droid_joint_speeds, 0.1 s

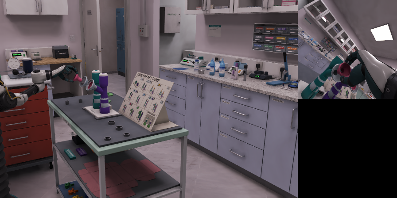R joints -5 20 106 -69 -56 73, 455 -447 256, 47 -71 -52, 42 -34 84, 45, tips 16 16 124, 24 76 125, 6 76 125, -11 43 56, -22 42 51. Torso joints 427. Base. Camera -1178 -1544 613, 91 32 -26, 34 -94 0

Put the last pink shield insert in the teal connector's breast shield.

[0.14, 0.08, -0.34, -0.03, 0.02, 0.17, 0.68, 0.000, 0.000, 0.000, 0.000, 0.000, 0.000, 0.000, 0.000, 0.000, 0.000, 0.000, 0.000, 0.000, 0.000, 0.000, 0.000, 0.000, 0.000, 0.00]
